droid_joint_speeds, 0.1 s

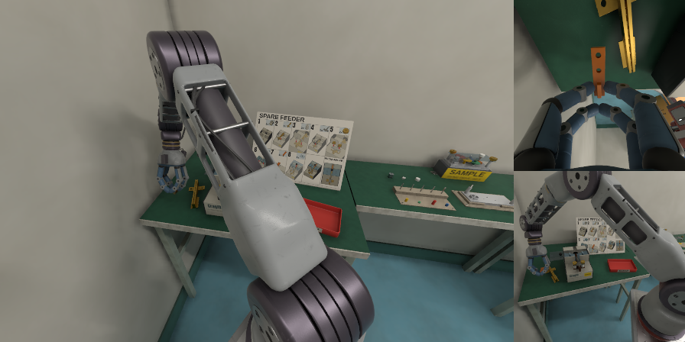R joints 17 49 80 17 70 125, 867 -101 892, -22 35 -91, -87 -50 1, 11, tips 18 -13 146, 18 14 146, -18 5 143, -18 -7 144. Torso joints 403. Base. Head -50 37. Camera 270 123 1388, 51 -62 -60, -77 -64 0

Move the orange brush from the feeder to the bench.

[-0.01, 0.28, -0.06, 0.12, -0.21, -0.13, 1.00, 0.000, 0.000, 0.000, 0.000, 0.000, 0.000, 0.000, 0.000, 0.000, 0.000, 0.000, 0.000, 0.000, 0.000, 0.000, 0.00, 0.00, 0.00]
